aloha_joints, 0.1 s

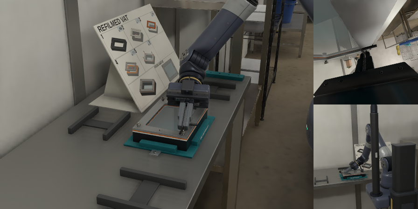R joints -11 54 89 74 65 41, 479 283 928, -13 87 -49, -99 -15 0, 5. Torso joints 533. Base. Camera 220 1150 1382, 33 -85 -40, -94 -35 -1
[-0.198, 0.950, 1.552, 1.290, 1.141, 0.712, 0.04, 0.533, 0.000, 0.000, 0.000]

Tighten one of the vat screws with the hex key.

[-0.197, 0.916, 1.561, 1.278, 1.149, 0.739, 0.00, 0.533, 0.000, 0.000, 0.000]
